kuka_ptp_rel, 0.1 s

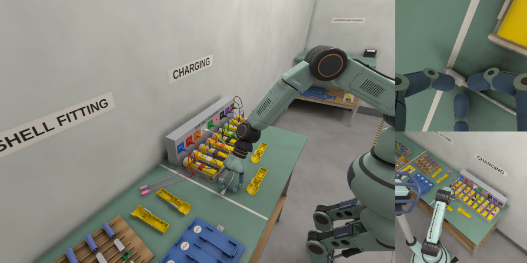R joints -29 48 92 64 24 69, 468 408 14, 9 54 -84, -12 -83 -55, 18, tips 0 -17 133, 15 8 133, -15 9 133. Torso joints 268. Base. Camera 179 944 679, 52 -67 -53, -80 -60 -4

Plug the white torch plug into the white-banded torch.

PTP_REL {A1 -0.09, A2 0.56, A3 -0.24, A4 0.60, A5 -0.19, A6 -0.58}
GRIP(18.3)
